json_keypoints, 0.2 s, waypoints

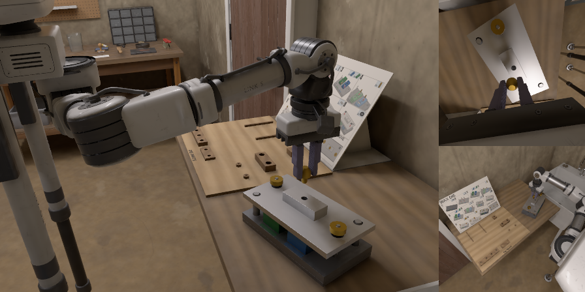R 659 -328 157, 0 1 -100, -100 2 0, 23. Base. Camera 305 -868 519, 28 86 -43, 94 -33 -5
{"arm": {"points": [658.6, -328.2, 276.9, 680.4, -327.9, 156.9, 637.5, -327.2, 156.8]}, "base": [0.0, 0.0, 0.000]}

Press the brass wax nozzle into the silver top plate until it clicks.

{"arm": {"points": [650.5, -342.8, 277.1, 660.9, -343.0, 157.1, 640.4, -342.6, 157.0]}, "base": [-0.5, -0.3, 0.000]}
